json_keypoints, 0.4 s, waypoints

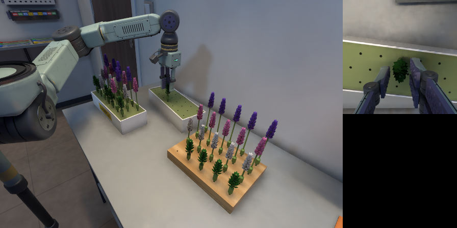R 708 92 144, 0 0 -100, -2 100 0, 29. Base. Camera 297 -447 461, 51 64 -56, 79 -61 2
{"arm": {"points": [707.9, 91.4, 264.0, 707.9, 67.1, 144.0, 707.2, 116.3, 144.1]}, "base": [0.0, 0.0, 0.000]}

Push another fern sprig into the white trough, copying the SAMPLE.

{"arm": {"points": [707.8, 91.5, 277.8, 707.8, 67.2, 157.7, 707.1, 116.4, 157.8]}}
